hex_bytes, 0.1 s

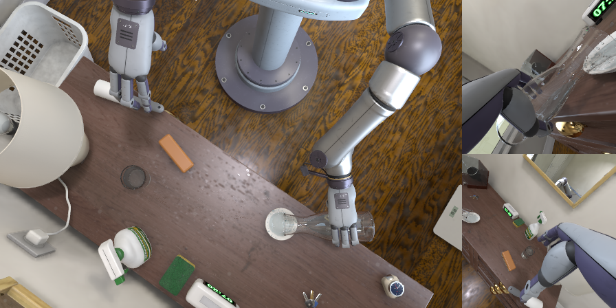R -145 620 234, 0 100 0, -29 0 -96, 106, tips 16 -12 136, 28 115 137, 5 116 138, -18 116 134. L 316 956 -85, 29 82 -50, 8 50 86, 66, tips 18 -10 136, 26 -93 138, 5 -92 138, -16 -95 134. Camera 1715, 1 99 13, 100 -1 0

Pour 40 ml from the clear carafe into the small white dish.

800800800800800800000800800800800800800800800800800800800800800800800800800842800800800800800800800800800800800800
